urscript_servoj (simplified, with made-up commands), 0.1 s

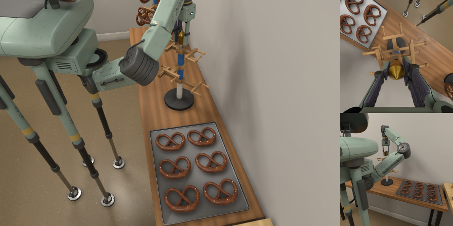R joints 40 122 -55 96 -50 115 -154, 576 132 357, 0 0 -100, -76 65 0, 31. Torso joints 604. Base. Camera 636 -739 871, -8 66 -74, 99 12 0
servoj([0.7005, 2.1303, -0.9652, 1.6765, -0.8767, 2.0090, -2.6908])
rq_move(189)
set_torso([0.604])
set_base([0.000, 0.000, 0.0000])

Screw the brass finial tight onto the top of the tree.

servoj([0.7043, 2.1234, -0.9653, 1.6908, -0.8782, 2.0025, -2.6850])
rq_move(209)
